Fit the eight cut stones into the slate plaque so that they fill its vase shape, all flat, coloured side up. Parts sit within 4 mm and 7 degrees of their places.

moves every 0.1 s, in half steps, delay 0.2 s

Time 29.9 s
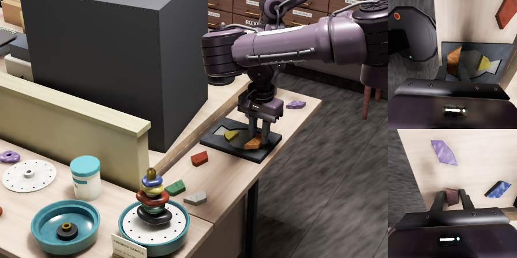C533 R554748675500600500448500415039e619646687 L540741608500600500418500557025e516644544

L508498507
hold
hold
hold
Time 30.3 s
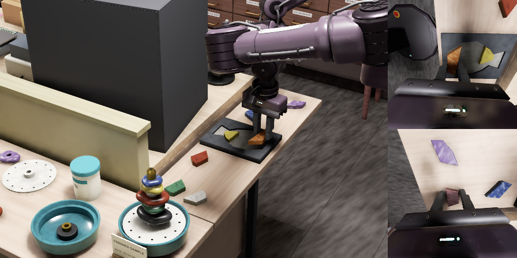C533 R554748675500600500448500415039e619646687 L543741612500600500418500558025e518645548

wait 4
L501500497
L499502498
L499504498502502499500
L501506497
L500508496
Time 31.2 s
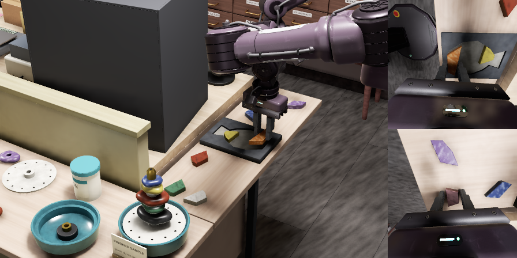C533 R554748675500600500448500415039e619646687 L543741612500600500418500558025e518645548

L501508497
L501508497
L501508497
L501508497
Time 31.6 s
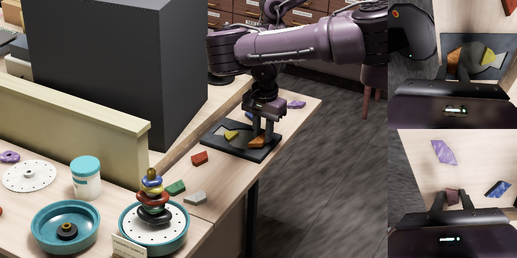C533 R554748675500600500448500415039e619646687 L543743612501600500419500558025e518646548

L501508497
hold
L501502497
hold
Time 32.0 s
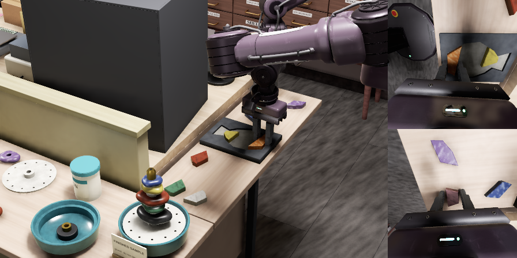C533 R554748675500600500448500415039e619646687 L543745612501600500419500558025e518647548

hold
hold
R501498497500500500488 L501498497500500500505
hold
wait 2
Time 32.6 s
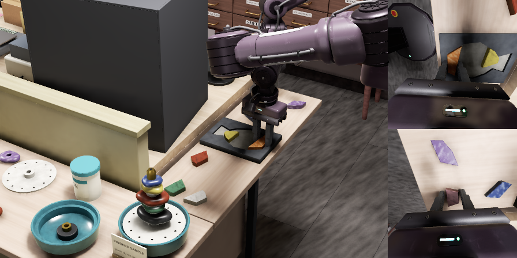C533 R554748675500600500448500415039e619646687 L543746612501600500419500558025e518647548

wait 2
R501494497500500500496 L501496497
R501490497 L501492497
R500478496500498500500 L498482496501498502500
R496466493500494500500 L493470495501496502500
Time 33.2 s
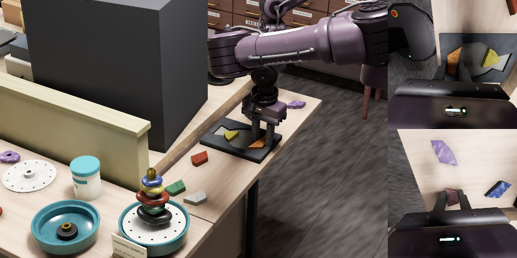C533 R554748675500600500448500415029e619646687 L543746612501600500419500558030e518647548

R487460480500482500500 L476468490500486500524
R476462463502466499500 L455476479500474500500e485484472
R460472447502450499500 L431488469500462500500e484488461
R450486432500436500500 L414494462500452500500e484492454
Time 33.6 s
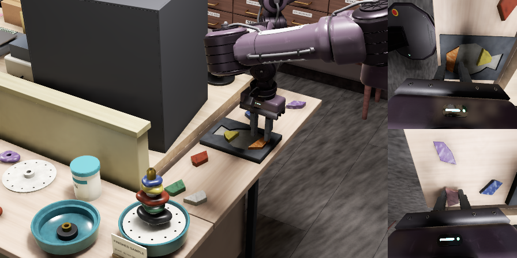C533 R552742674500600500453500412029e618644687 L540740611500600500416500554030e517645546

R443496424500428500500 L403498459500446500500e486492453
R443498424501426502500 L400500458500444500500e490496456
R444496426501426502500 L406500460500448500500
R446498425500426500500 L417500463500452500500
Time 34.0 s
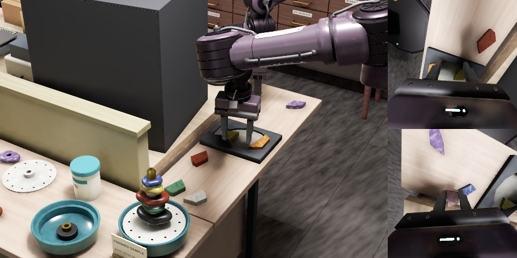C533 R541739660501600500498500400029e606643682 L522739604500600500403500522054e513642536

R443498424498426501500 L436502471500462500500
R444498426498426501500e429488436 L461508482500476500500
R450498432501432502500 L481514490498488501500
R458496443501442502500 L495518496
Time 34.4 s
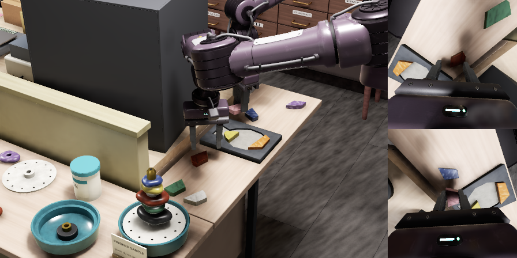C533 R528739644500600500552500415029e591642672 L503740596500600500401500486054e512642528

R471498459500458500500 L502516499
R484500479500478500500 L503508501
R494502489498490501500 L503504501
R501506497
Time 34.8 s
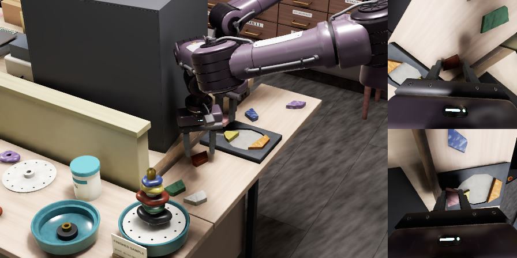C533 R518739631500600500584500445029e579639660 L501743595500600499402500481054e512644529

R504508500
R504506500 L503496501
hold
hold
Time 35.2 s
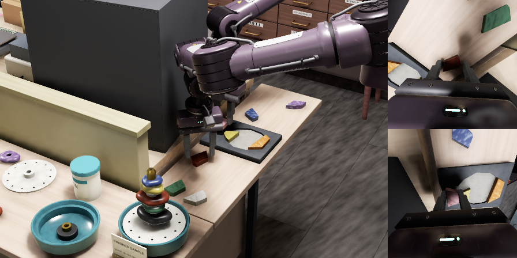C533 R517740630500600500586500449029e579640658 L501744595500600499402500481054e512644529

hold
R503498501
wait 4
R504498500 L503498501
R505498502
hold
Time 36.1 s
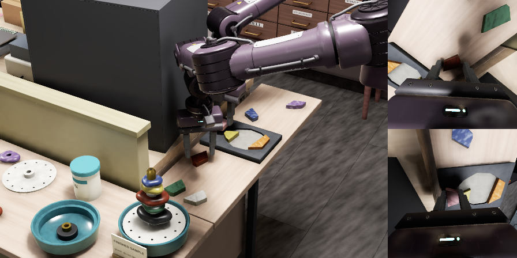C533 R517741630500600500586500449029e579640658 L501744595500600499402500481054e512644529

L504498500
hold
hold
R502500499 L502502499
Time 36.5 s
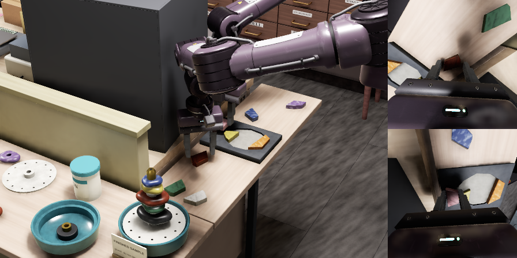C533 R518741630500600500586500449029e579640658 L501744595500600499402500481054e512644529

R502502499 L502504499
R503506501 L503508501
R503508501503500501500 L503512501
R504510500 L503514501
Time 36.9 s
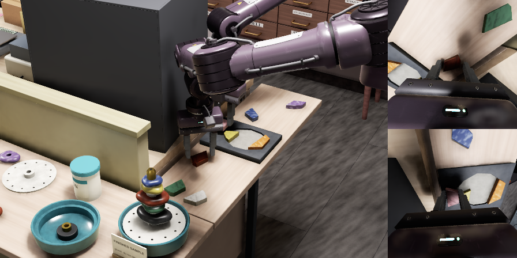C533 R517741630500600500586500449029e579641658 L501745595500600499402500481054e513645529

R504510498 L502514499
R503510501 L502510499
R503508501 L504506498
R503506501
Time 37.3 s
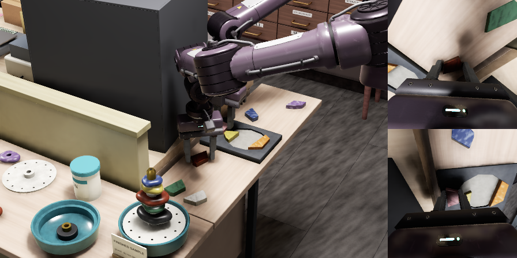C533 R518744630500600501586501449029e578642657 L501748595500600499402500481054e513646530

hold
R502500499
hold
hold
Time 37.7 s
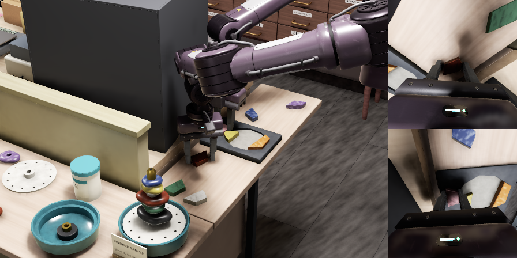C533 R518745630500600501586501449029e578643657 L501749595500600499402500481054e513647530

hold
R504498500500502500510 L502498499501500502488
R504498500500502500505
hold
hold
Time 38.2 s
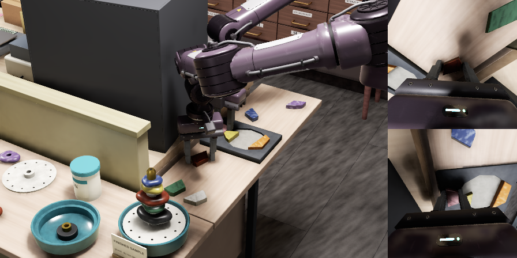C533 R518746630500600501586501448029e578643656 L501749595499600500402499481054e513647530

L503498501
hold
R503496501 L503496501500500500497
R503490501 L502490499
R504482503 L503478501
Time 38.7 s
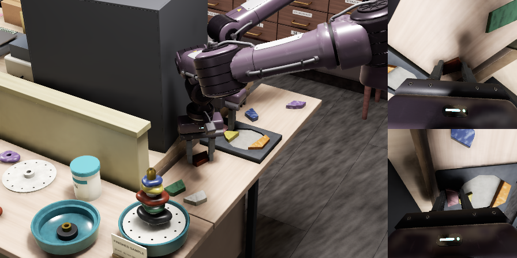C533 R518746630500600501586501448034e578643656 L501749595499600500402499481044e513647530

R507470505 L505464502500498500500
R520468516500504500517 L514460509500496500500
R538478532498508501500 L526464515500492500500
R552488549498512501500 L539474527500486500500
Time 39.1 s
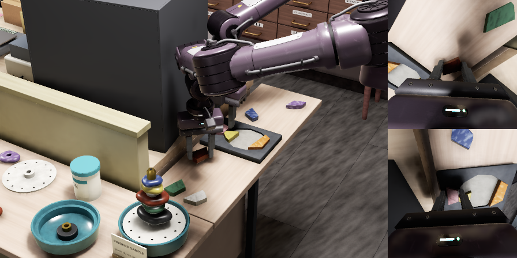C533 R518742631500600501586501448034e579641658 L501744595499600500402499481044e513645529

R564494563499516498500e553490560 L548484533500482500500
R569498565499516498500e554490557 L555494534500482500500e507504535
R564500559500514500500 L555498534500482500500e507496542
R550504546500512500500 L554498532500480500500e508494544
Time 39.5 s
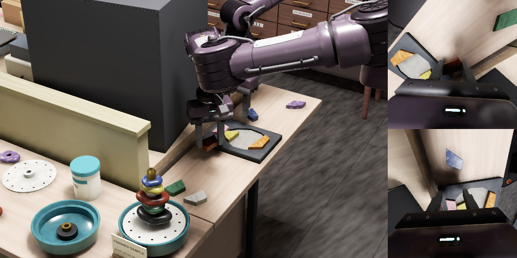C533 R528739641500600500581500441051e589639671 L508739600500600500404500471044e513645532

R531510529499508498500 L552498533500480500500e511502542
R517514514500504500500 L547500529500482500500e512504539
R506516503 L540500524500486500500e510496535
R502516499 L529498516502490499500e506492528
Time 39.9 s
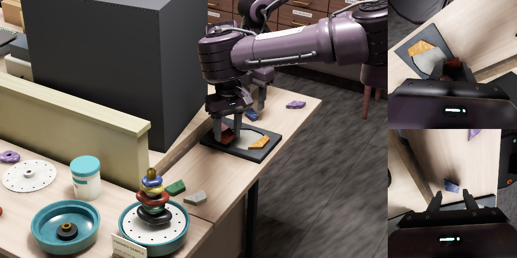C533 R539740651500600500575500434051e599638679 L519739607499600500409499459044e515644540

R501510497 L518500508502494499500
L508504502
L504508498
L501508497500500500500
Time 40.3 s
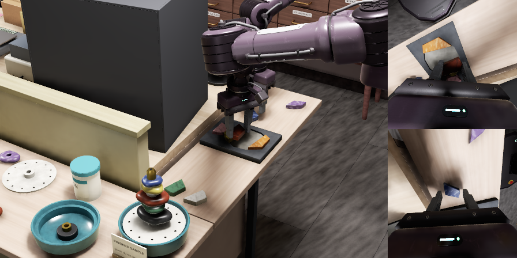C533 R540743652500600500575500433051e599640679 L527739613500600500413500450044e516643545

L501506497
L502502499
hold
hold
